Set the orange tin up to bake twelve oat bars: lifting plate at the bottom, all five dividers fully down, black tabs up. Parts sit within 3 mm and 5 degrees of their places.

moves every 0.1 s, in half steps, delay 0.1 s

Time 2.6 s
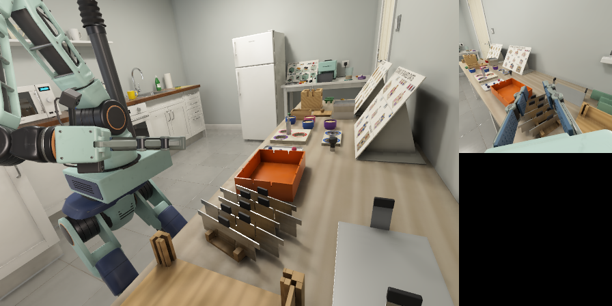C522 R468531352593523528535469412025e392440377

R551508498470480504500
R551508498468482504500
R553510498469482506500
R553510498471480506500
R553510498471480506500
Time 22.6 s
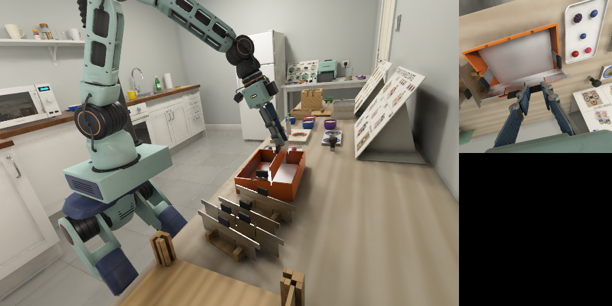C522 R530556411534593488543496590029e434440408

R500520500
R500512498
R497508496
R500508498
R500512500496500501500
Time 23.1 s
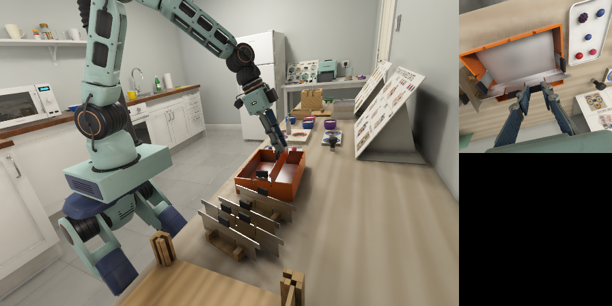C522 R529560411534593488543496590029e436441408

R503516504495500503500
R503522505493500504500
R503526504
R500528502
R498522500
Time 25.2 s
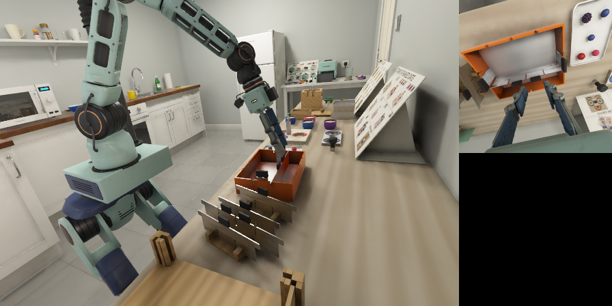C522 R529556410533593485541500591043e435440409

R465488427500464502500
R465498425502462500500
R463500426500462500500
R463500426500462500500
R465500425500462500500
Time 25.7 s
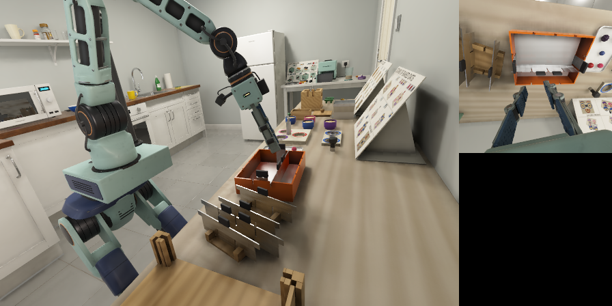C522 R519551392536593497510500599043e422436401

R462500424500462500500e474504452
R463502426500462500500
R462502424500462500500
R463500426498462500500
R460500424498462500500
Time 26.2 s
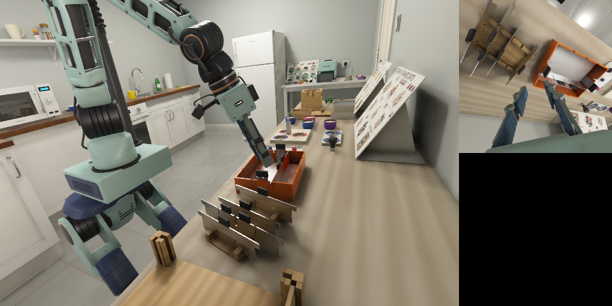C522 R509551371535593510475499597043e415438388

R462500424500462500500
R462502424500462500500
R463504426500462500500
R464506430500464500500
R470514441498470500500
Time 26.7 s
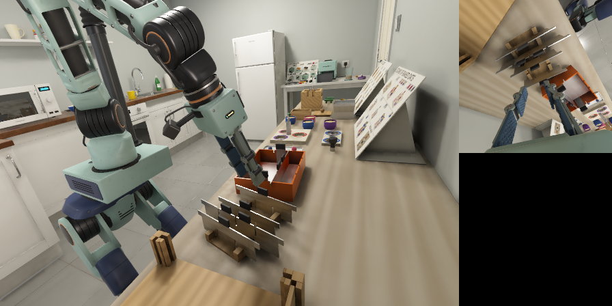C522 R498551349529593524439499579043e410445369

R480524459498480500500
R489524478500490500500
R494512491500496500500
hold
hold
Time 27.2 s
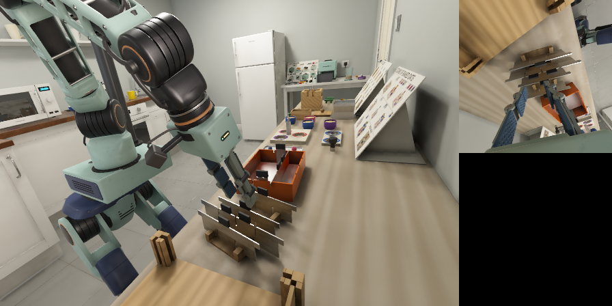C522 R493555341526593527428499570043e410449363

hold
R502520502
R502540502498500500500
R502548502
R502542502
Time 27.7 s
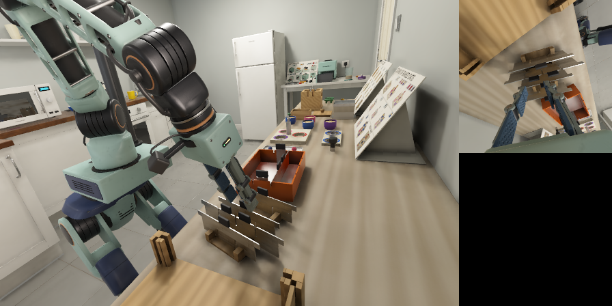C522 R494560341526593527428500570043e411450361

R502536500
R500532500
R498518500
hold
hold
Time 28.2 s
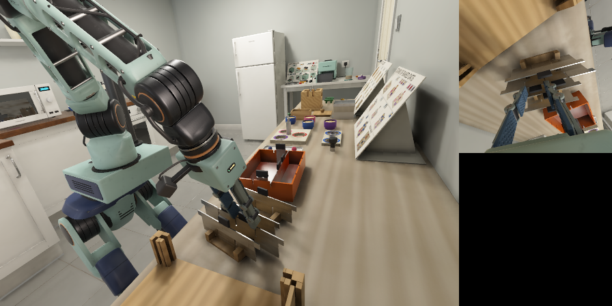C522 R494569342526593527428500570043e413453357

R500500500500500500475
hold
hold
hold
hold
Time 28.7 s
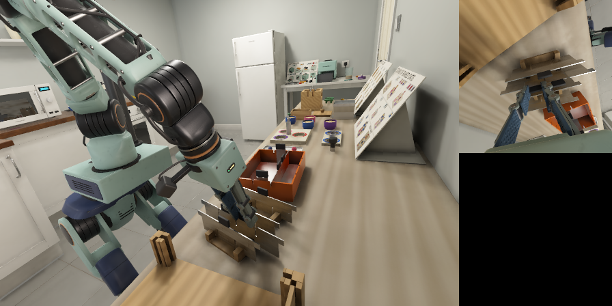C522 R494569342526593527428500570029e413453357

hold
R500496500
R500478500
R500456500
R500430500
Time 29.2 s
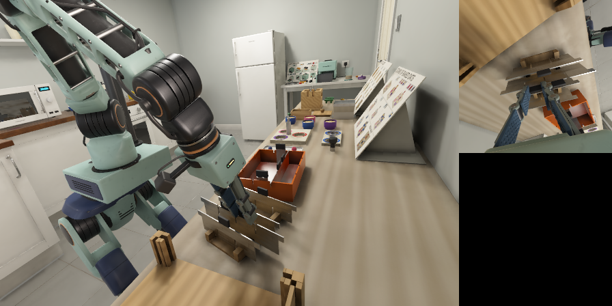C522 R494566341526593526428500570029e413452358

R501414504500502500500
R503410516500508500500
R509418533500516500500
R514448550500526502500
R518480562502534502500
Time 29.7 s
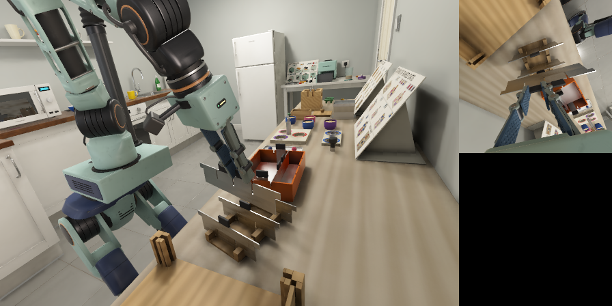C522 R495544346528593523435501576029e409443372

R519498564502536500500
R517500564500536498500
R517500566500536500500
R517500566502536500500
R519500566502536500500
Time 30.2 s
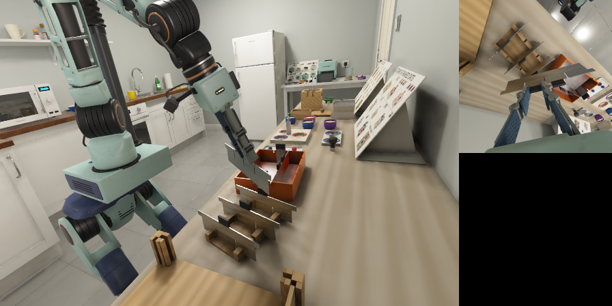C522 R500543364534593512465501594029e409436391

R517498566500536500500
R517498566500536500500
R517500566502536500500
R519500564502536500500
R517500564500536500500
